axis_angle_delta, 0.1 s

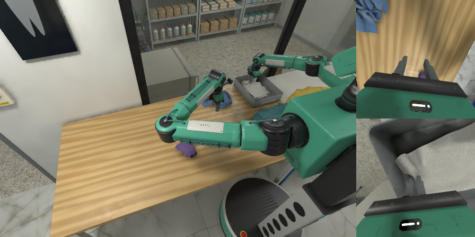R 808 -227 52, 8 0 -100, -100 -1 -8, 7. L 475 264 220, -1 -10 -100, -100 0 1, 46. Base. Camera -215 689 990, 64 -18 -74, -30 -95 -2

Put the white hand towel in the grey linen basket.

right position: 0.1 0.0 -0.3; gripper: 0.5
left position: 0.0 0.0 0.0
base: 0.0 0.0 0.0
